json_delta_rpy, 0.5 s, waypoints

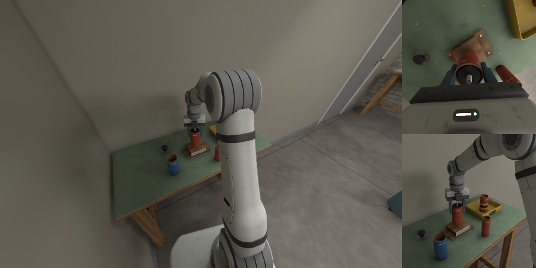R 592 33 128, 1 0 -100, -19 -98 0, 55. Base. Camera 6 131 624, 75 -17 -64, -22 -97 0

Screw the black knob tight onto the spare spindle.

{"arm": {"position": {"x": 0.5, "y": 0.1, "z": 1.7}, "rotation": {"roll": 0.0, "pitch": 0.0, "yaw": 2.0}, "grip": 0.66}, "base": {"forward": 0.1, "left": 0.0, "turn_left": 0.0}}
